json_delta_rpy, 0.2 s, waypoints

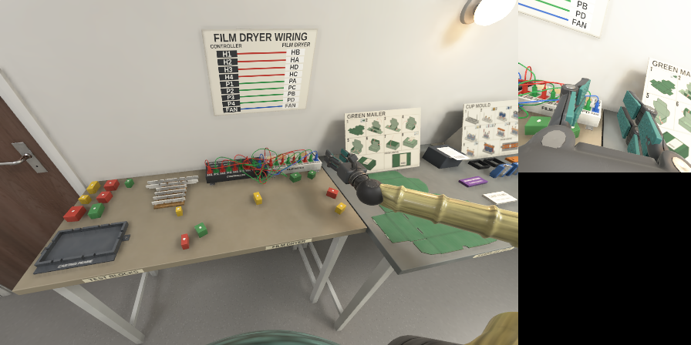R 703 -534 163, 99 -10 -3, -10 -100 -1, 58. Base. Head -17 38. Camera 133 -26 615, 75 -23 -61, -29 -96 0

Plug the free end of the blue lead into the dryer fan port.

{"arm": {"position": {"x": -39.3, "y": 3.9, "z": 28.5}, "rotation": {"roll": 0.0, "pitch": -0.3, "yaw": 0.3}, "grip": 0.53}}
